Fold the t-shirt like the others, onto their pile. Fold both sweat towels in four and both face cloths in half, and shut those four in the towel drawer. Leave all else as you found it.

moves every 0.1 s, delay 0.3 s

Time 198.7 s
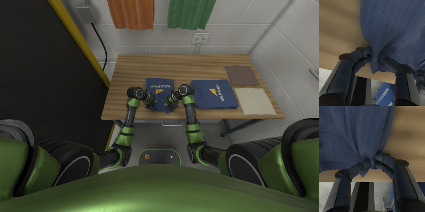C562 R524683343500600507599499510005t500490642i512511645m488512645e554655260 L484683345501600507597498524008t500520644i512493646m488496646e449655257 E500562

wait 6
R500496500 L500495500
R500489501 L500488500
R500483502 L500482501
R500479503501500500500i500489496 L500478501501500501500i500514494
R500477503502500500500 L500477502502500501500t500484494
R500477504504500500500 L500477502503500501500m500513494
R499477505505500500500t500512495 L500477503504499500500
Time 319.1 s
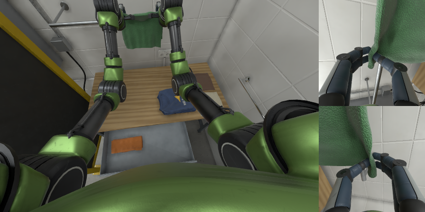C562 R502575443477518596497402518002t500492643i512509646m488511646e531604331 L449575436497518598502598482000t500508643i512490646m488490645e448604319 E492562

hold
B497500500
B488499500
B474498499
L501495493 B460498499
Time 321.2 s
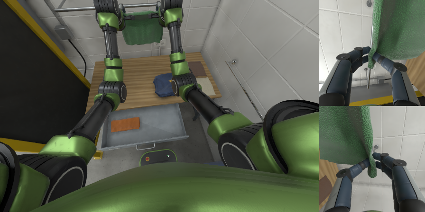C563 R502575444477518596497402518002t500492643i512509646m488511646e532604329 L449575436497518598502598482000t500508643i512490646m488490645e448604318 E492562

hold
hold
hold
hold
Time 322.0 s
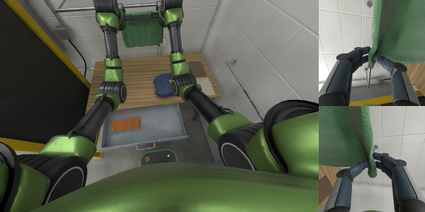C562 R502574443477517596497402517002t500492643i512509646m488511646e531605330 L449574436497518598502598483000t500508643i512490646m488490645e448604319 E492562

hold
hold
hold
hold
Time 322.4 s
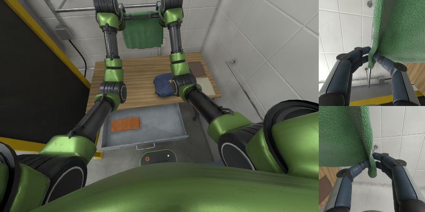C562 R502574443477517596497402517002t500492643i512509646m488511646e531605331 L449574436497517598502598483000t500508643i512490646m488490645e448604319 E492562

hold
R502515487 L502515486
R504531476 L504531475
R505544466 L505544465
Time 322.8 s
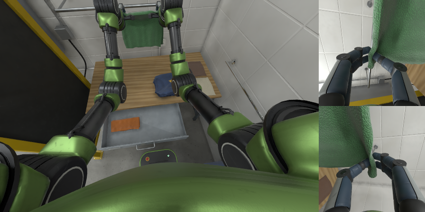C562 R502574443477517596497402517002t500492643i512509646m488511646e531605330 L449574436497517598502598483000t500508643i512490646m488490645e448604319 E492562

R506547461 L506547461
R506548459500499500500 L506548459501499500500
R506549459 L507549458
R507549459500499501500 L507548458
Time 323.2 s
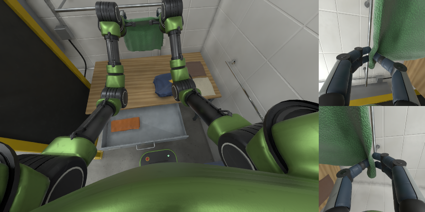C562 R502582438477517596497402517002t500492643i512509646m488511646e532613326 L450582431497518598502598482001t500508643i512490646m488490645e448612314 E492562

R507549458 L507548458
R507547457 L507547457499500499500
R508546456498500500500 L508546456498500499500
R509545455497500499500 L508545455497500499500
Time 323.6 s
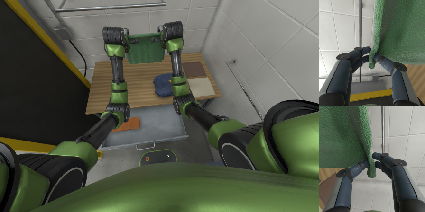C562 R505599425476517596497402517002t500492643i512509646m488511646e536632311 L452599417497517599502599483000t500508643i512490646m488490645e449631299 E492562

R510544455497500499500 L509544455497500500500
R510544454497500499500 L510544454497500500500
R510543454497500500500 L510543454497500500500
R511543453497500500500 L511543453497500499500
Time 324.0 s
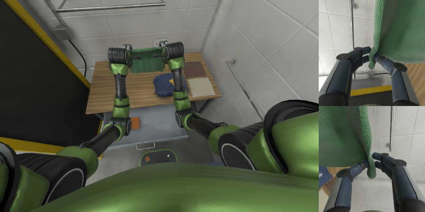C562 R507612413476519595498402519002t500492643i512509646m488511646e539640300 L454612405497518598503598482001t500508643i512490646m488490645e450640288 E492562

R511543453497500500500 L511543453497500499500
R512543453497500499500 L511543453497500499500
R512543453497500499500 L511543453497500500500
R512543454497500499500 L511543453497500500500
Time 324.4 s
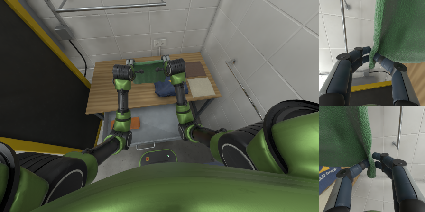C562 R510626399476522595497402522002t500492643i512509646m488511646e543649285 L457626392497522598503598478001t500508643i512490646m488490645e450648272 E492562

R511543454496500500500 L511543454496500500500
R511543454495500500500 L511543454495500499500
R511544455494500499500 L512544455494500499500
R512545455493500499500 L512544455493500499500
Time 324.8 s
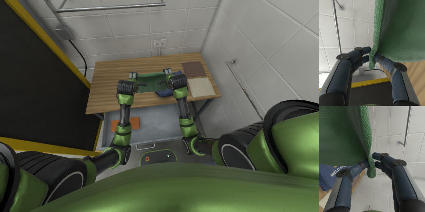C562 R514641383476525594496403525002t500491643i512509646m488511646e550655263 L461641376497525597504597475001t500508643i512490646m488490645e448655251 E492562

R513544456492500499500 L512545456492500499500
R513544455492500499500 L512544456492500499500
R513544456492500499500 L512545456492500499500
R512545456492500498500 L512545456492500499500
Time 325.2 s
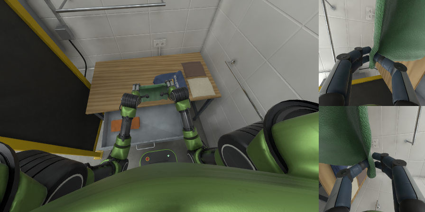C562 R517656370477532592496405532002t500491643i512509646m488511646e555656247 L465656362497532595504595468001t500508643i512490646m488490645e445656237 E492562

R511546457492499498500 L511546457492500499500
R510547458492499499500 L510547458492500499500
R508548460492500499500 L508548460491500498500
R507550461491500499500 L506550461491500498500
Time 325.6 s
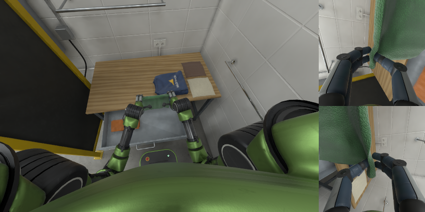C562 R521668358477539589495408539002t500491643i512509646m488511646e559655237 L468668351497539592505592461001t500508643i512490646m488490645e442656228 E492562

R506551463490500498500 L505551463490500498500t500489495
R506552464490500498500 L505552464490501499500i500511496
R505551467490500499500 L505550467490501499500
R503537476493500499500 L503537476
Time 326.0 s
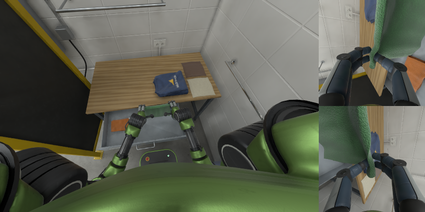C562 R523683346477547585493412547002t500491643i512509646m488511646e563652226 L471683338498547588507588453001t500508643i512490646m488490645e437654219 E492562

R502521486 L502521486496500499500m500509496
hold
hold
R500501499499500500500
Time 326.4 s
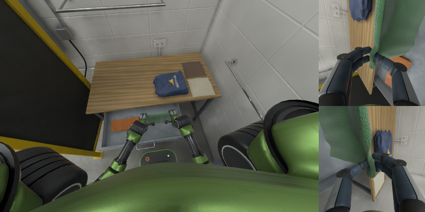C562 R525699336478556580492417555002t500491643i512509646m488511645e566650220 L472699328498556583508583445000t500508643i512491646m488491645e434653214 E492562

hold
hold
hold
hold
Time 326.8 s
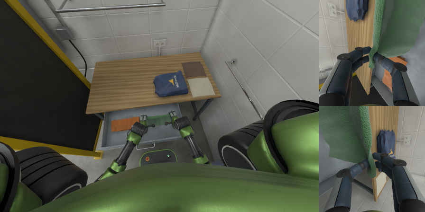C562 R525701334478557579492418556002t500491643i512509646m488511645e566650219 L472701326499557582508582443000t500508643i512491646m488491645e433653213 E492562

hold
R500500501 L500500501
hold
hold
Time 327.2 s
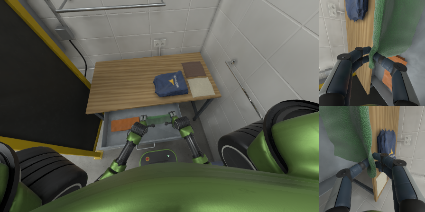C562 R525701334478557579492418557002t500491643i512509646m488511645e566650220 L472701326499557582508582443000t500508643i512491646m488491645e433653213 E492562

hold
R500499500
L500499500
hold
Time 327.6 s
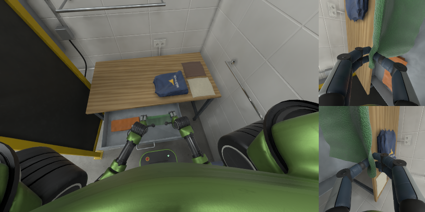C562 R525702334478557579492418557002t500491643i512509646m488511645e566650220 L472702327499557582508582443000t500508643i512491646m488491645e434653214 E492562

hold
hold
hold
hold
